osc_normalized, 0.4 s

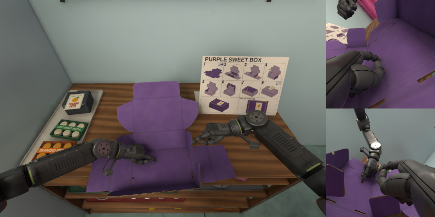R 445 -162 945, -16 52 -84, 10 85 51, 0, tips 28 66 80, 25 91 102, 4 33 54, -8 31 49, -18 32 46. L 428 84 834, 5 -22 -97, -21 95 -22, 0, tips 27 -66 79, 25 -95 101, 5 -34 54, -8 -31 50, -18 -31 46. Base. Camera 132 -2 1472, 69 -1 -72, -1 -100 0

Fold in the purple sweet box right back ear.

[-0.009, 0.016, 0.010, 0.008, 0.005, 0.026, 1.00, 0.000, 0.000, 0.000, 0.000, 0.000, 0.000, 0.000, 0.000, 0.000, 0.000, 0.000, 0.000, 0.000, 0.000, 0.000, 0.001, 0.002, -0.001, 0.000, 0.000, 0.000, 1.00, 0.000, 0.000, 0.000, 0.000, 0.000, 0.000, 0.000, 0.000, 0.000, 0.000, 0.000, 0.000, 0.000, 0.000, 0.000, 0.000, 0.000, 0.000]
